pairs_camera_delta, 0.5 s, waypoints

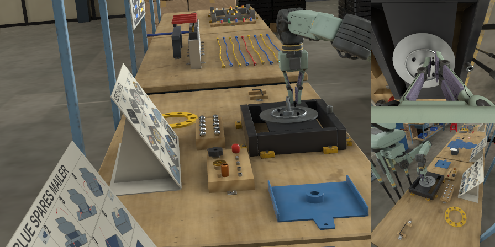R 344 -82 1878, 9 95 29, 100 -8 -6, 8. Base. Camera 614, -9 -95 -29

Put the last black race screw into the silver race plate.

position x=+1 y=+11 z=+4 rotation rx=+0.3 ry=+0.0 rz=+0.2 grip=-8 | base forward=+0 left=+0 turn_left=+0.0
